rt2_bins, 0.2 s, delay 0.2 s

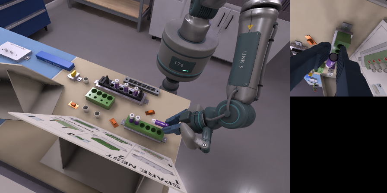R 660 -25 80, -5 -53 -85, 100 -10 0, 17. Base. Camera 950 -111 605, -61 -5 -79, -26 95 14

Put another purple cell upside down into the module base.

0 117 115 139 156 125 127 223 128 128 128
